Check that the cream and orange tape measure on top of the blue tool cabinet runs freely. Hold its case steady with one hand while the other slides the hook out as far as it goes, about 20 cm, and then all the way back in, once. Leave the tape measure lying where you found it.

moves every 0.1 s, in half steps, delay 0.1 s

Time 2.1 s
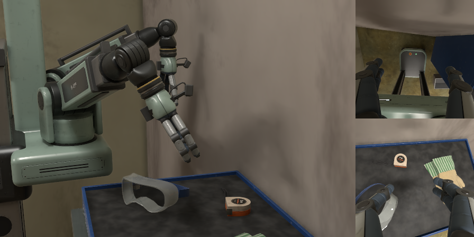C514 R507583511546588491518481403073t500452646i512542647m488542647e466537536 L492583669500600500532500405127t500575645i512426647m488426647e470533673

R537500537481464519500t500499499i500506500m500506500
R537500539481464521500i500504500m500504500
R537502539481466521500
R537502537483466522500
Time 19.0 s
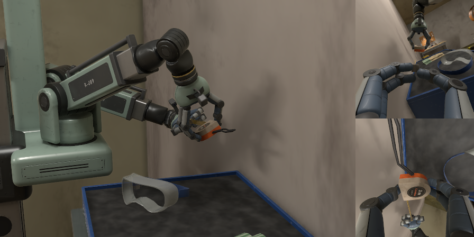C514 R518580549534589529415542469049t500467645i512533646m488535647e481535547 L511591607524481405417548470004t500513630i512489631m488495629e473595670

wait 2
L502496494
L507494480
L511490456
L516486436
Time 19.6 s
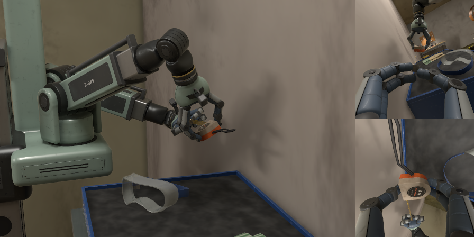C514 R518580549534589529415542470049t500467645i512533646m488535647e481535547 L512590604524481405417548470003t500512630i512489631m488496629e474594667

L520482421
L523480411
L525480405
L525478403
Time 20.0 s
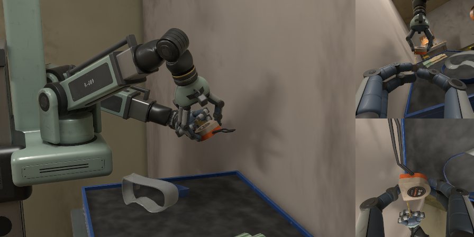C514 R518580549534589529415542470049t500467645i512533646m488535647e481535547 L515588591524481405417548470003t500512630i512489631m488496629e477593658

L525478403
L523478405
L523480411
L520482417
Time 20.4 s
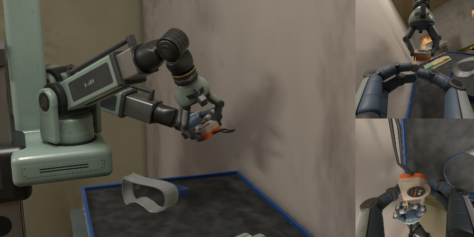C514 R519580549534589529415542470049t500467645i512533646m488535647e481535547 L520584571524481405417548470003t500512630i512489631m488496629e483590641

L518484428
L516486440
L511490456
L507492472
